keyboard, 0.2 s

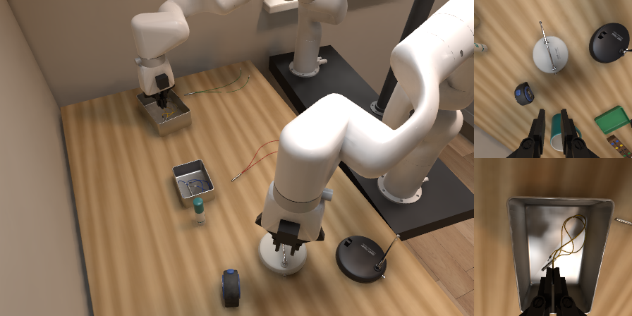R -251 735 921, 1 100 0, 82 -1 57, 3. L 92 603 335, 0 100 0, 96 0 -29, 22. Camera 817, 0 74 67, 100 0 0

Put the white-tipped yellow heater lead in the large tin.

R> f22 s2 x3
